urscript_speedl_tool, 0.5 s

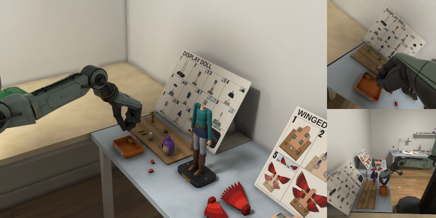R -123 742 1239, 0 100 0, 83 0 56, 0, tips 19 49 148, 30 61 150, 9 61 150, -13 48 75. Camera 1590, 1 47 88, 100 -2 0

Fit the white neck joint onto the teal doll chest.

speedl(in_tool([0.004, 0.109, 0.007, 0.00, 0.00, 0.00]), a=5)
rq_move(207)
set_thumb([0.000, -0.032, 0.001])
set_index([0.001, 0.035, 0.001])
set_middle([0.000, 0.035, 0.001])
set_ring([0.000, -0.001, 0.011])
